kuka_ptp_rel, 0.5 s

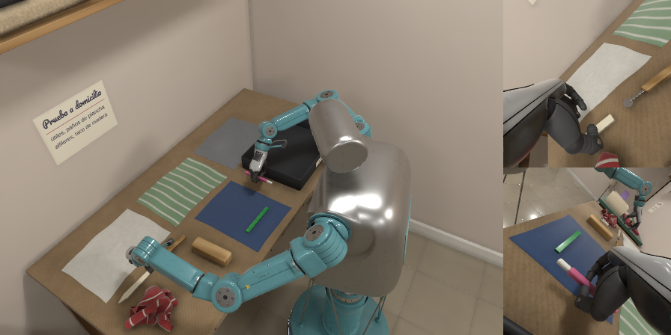R joints 85 62 -91 107 104 -50 -43, 455 -208 868, 0 0 -100, 20 98 0, 2, tips 18 34 106, 19 57 108, 6 44 65. L joints 63 32 -28 62 47 -68 -6, 676 342 879, 0 0 -100, -98 21 0, 19, tips 17 -23 107, 17 -70 108, 6 -44 74. Torso joints 264. Base. Camera -10 852 2006, 31 -67 -68, -92 -38 -6

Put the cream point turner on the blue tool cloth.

R: GRIP(0.0)
L: PTP_REL {A1 3.15, A2 -2.05, A3 0.58, A4 -13.10, A5 2.15, A6 5.40, A7 -9.12}
